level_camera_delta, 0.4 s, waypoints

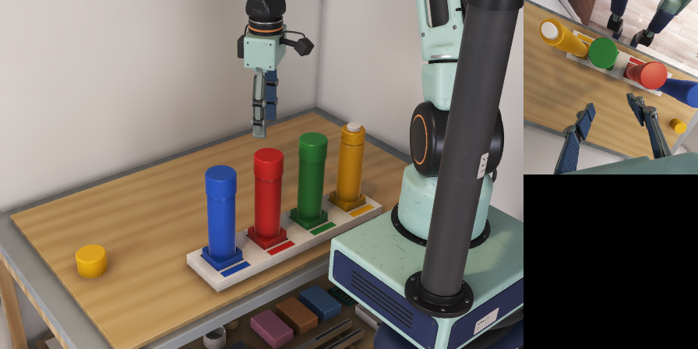R 15 616 1231, 1 100 0, -25 0 -97, 72. Base. Camera 864, 1 52 86, 100 -1 0

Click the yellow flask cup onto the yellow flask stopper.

R376553443500452501500 B500500500
